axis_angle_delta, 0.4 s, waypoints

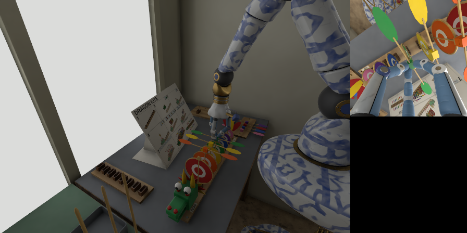R 408 -19 152, -1 10 -99, 86 50 4, 7, tips 0 -8 146, 17 10 147, -6 3 146. Base. Camera 186 618 592, 50 -73 -46, -84 -55 -4

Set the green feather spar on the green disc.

position: 0.0 0.0 0.0; rotation: -0.15 -0.94 0.30 0.1; gripper: 1.4; thumb: 0.0 -0.4 0.0; index: 0.2 0.2 0.0; middle: -0.3 0.1 0.0
base: 0.0 0.0 0.0
